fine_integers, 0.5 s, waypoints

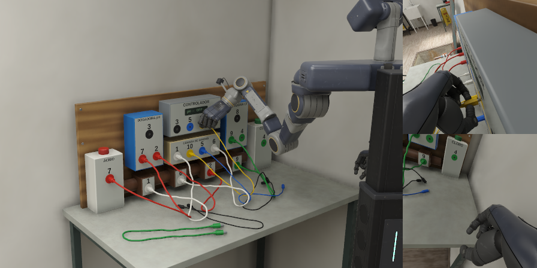R 338 -96 117, 10 33 -94, 97 16 16, 13, tips 14 27 125, 15 67 126, 6 44 75, -10 40 66, -21 39 60. L 526 508 264, 34 26 -90, 62 -79 0, 1, tips 17 -35 106, 19 -56 108, 7 -45 63, -10 -43 56, -22 -42 51. Base. Camera -1440 695 769, 96 -8 -26, -8 -100 1
33830,-9569,11746,-18925,-22919,-4839,1278,1445,2737,12463,1547,6667,12570,598,4362,7459,-985,4008,6595,-2142,3880,5995,52592,50842,26438,-27764,-9561,-6252,51,1693,-3513,10560,1861,-5647,10785,674,-4481,6271,-1027,-4300,5563,-2244,-4154,5073,0,0,0

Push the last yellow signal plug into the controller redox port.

33835,-9586,11744,-18927,-22922,-4832,1308,1462,2738,12468,1592,6639,12606,593,4362,7469,-992,3941,6545,-2115,3879,5999,53541,51186,26496,-27654,-9780,-6206,0,2200,-6337,8453,2566,-2951,8586,671,-4479,6280,-1037,-4296,5536,-2205,-4151,5094,15,2,-2
